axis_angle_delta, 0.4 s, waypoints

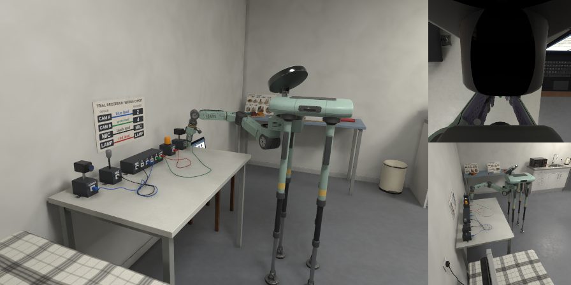R 871 -54 49, 20 0 -98, 1 -100 1, 16. Base. Camera -107 1749 598, 38 -89 -25, -92 -39 2

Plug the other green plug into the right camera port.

position: 0.7 -0.1 0.7; rotation: 0.05 -0.87 -0.49 1.1; gripper: 0.6
base: 0.0 0.0 0.0
